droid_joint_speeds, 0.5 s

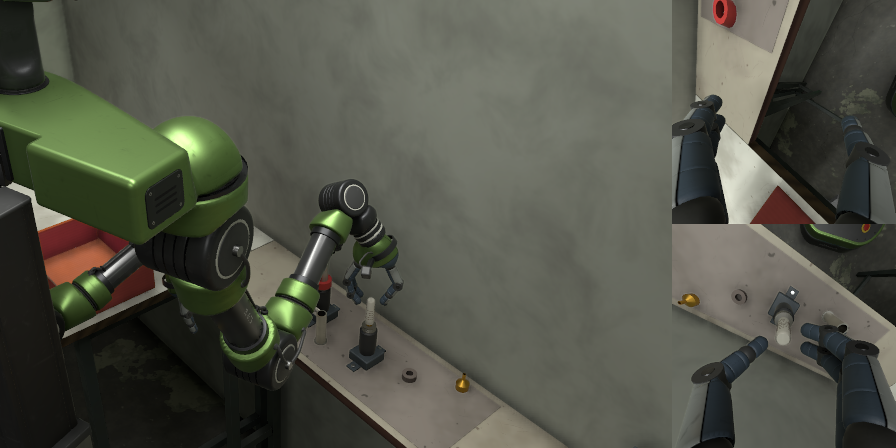R joints -3 19 101 140 105 59, 576 -259 1018, -1 0 -100, -31 95 1, 36, tips 0 -27 145, 12 27 146, -12 26 147. L joints -12 -1 108 10 -113 13, 501 110 904, 52 -13 -84, -85 -4 -52, 126, tips 0 75 145, 12 -74 147, -12 -74 147. Torso joints 700. Base. Camera -566 -773 2027, 74 39 -55, 49 -87 4

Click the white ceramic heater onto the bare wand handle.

[0.00, -0.03, -0.07, 0.01, -0.08, 0.06, 0.84, 0.000, 0.011, 0.000, 0.000, -0.014, 0.000, 0.000, -0.014, 0.000, 0.00, 0.00, 0.00, 0.00, 0.00, 0.00, 0.00, 0.000, 0.000, 0.000, 0.000, 0.000, 0.000, 0.000, 0.000, 0.000, 0.000, 0.000, 0.000, 0.000]
